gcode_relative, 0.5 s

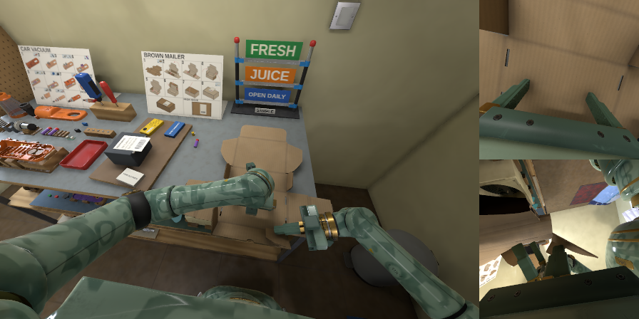R 328 -82 817, -12 93 -34, -99 -12 1, 0. L 407 3 797, 25 -1 -97, -3 -100 0, 110. Base. Head 8 50. Camera 155 11 1336, 64 9 -77, 14 -99 0

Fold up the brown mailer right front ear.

T1 G91 G1 X8.6 Y-14.5 Z12.0 A-0.2 B-0.1 C-4.0 S0.0
T2 G91 G1 X0.0 Y0.0 Z0.0 A0.0 B0.0 C0.0 S109.9
